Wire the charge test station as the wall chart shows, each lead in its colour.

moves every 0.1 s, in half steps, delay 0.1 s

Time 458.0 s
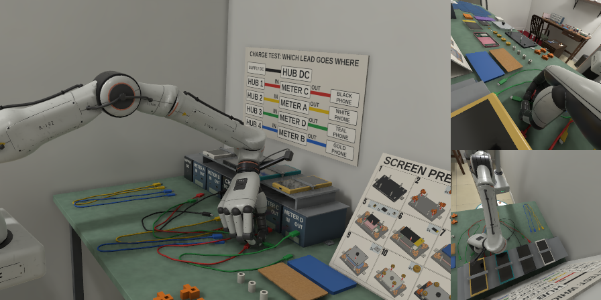C514 R527636529527595486454500411000t525555656i527575658m509562605r486557594l470556585e437538521

Rt500503498i500496498
Rt500508496i501492496m500500497r500501496l500500497
Rt501510494i502491494m500499495r500500496l501500496
Rr500500496
Rt501509495m500500495r500500496l501501496
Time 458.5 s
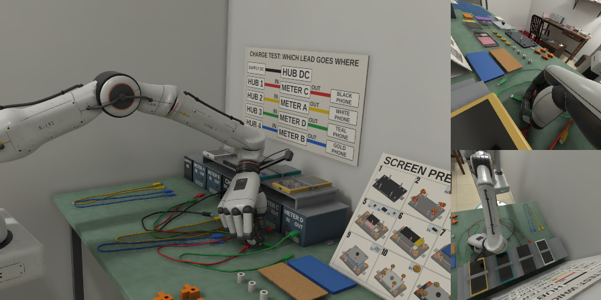C514 R527636529527595486454500411000t525557655i527574657m509562601r486557590l470556582e437538521

R498496499i501491495m500500495r500500496
R499486498t500510495r500501496l501501497
R499478496m500500496r500501496l500501497
R498474494i502490495m500500496r500501496l500501497
R498478494t501511495m500500496r499501496l500501497
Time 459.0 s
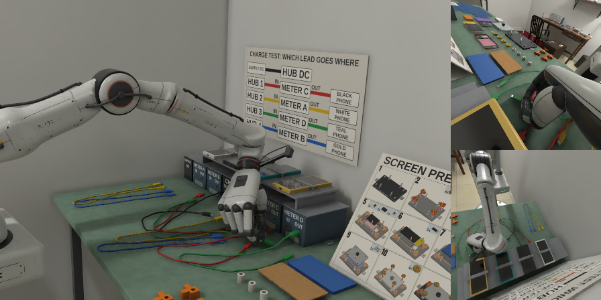C514 R527633528527595486454500411000t525557655i527573656m509562595r486558584l470558577e437537521

R499486496t501511494i502490494m500501496r499501497l500501497
Rt500512494i501489494r499501497l500501497
Ri501489493m500502498r500502498
Ri501488493
Rt501513493r500502499
